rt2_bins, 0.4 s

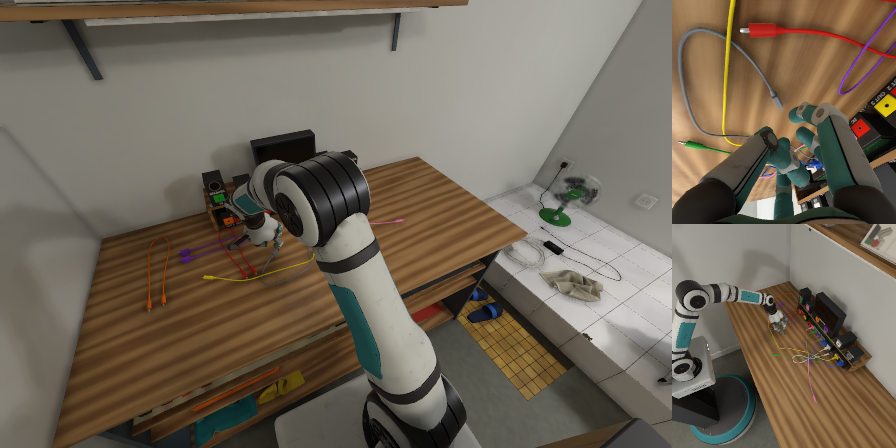R 674 110 80, 29 -19 -94, 77 -54 35, 35, tips 0 28 100, 22 -7 147, 14 19 146, -15 19 147, -21 -7 147. Base. Camera 18 154 735, 67 -30 -68, -41 -91 0

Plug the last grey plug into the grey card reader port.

0 124 130 121 127 127 119 199 128 128 128 128 128 128 128 128 128 128 128 128 128 128 128 128 128 128
